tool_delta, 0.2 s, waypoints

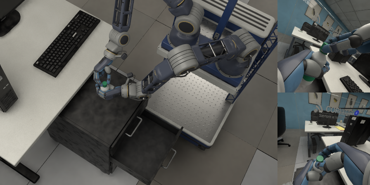R -53 1313 743, 19 76 -62, -95 -2 -32, 17, tips 13 23 105, 20 53 105, 5 52 105, -9 34 55. L -83 1374 761, -80 14 58, 59 1 81, 0, tips 13 -36 101, 19 -43 102, 3 -38 101, -10 -39 99. Camera 2233, 7 88 47, 100 -8 0

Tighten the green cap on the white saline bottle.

R500500501500500500483t502525490i498487495m499486494r500500498 L501500500500499501500t501485494i499508496m500501499r501503498
